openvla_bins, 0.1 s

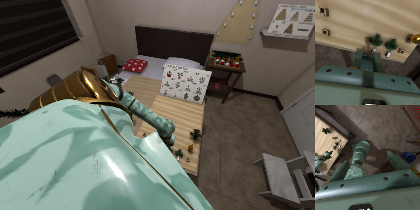R 398 184 63, 0 66 75, 56 62 -55, 110. L 41 249 713, 0 67 74, 95 22 -21, 28. Base. Head 56 49. Camera 819, 0 -66 -75

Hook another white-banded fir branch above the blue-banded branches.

128 128 128 128 128 128 255 133 137 131 128 129 129 66 128 128 128 128 128
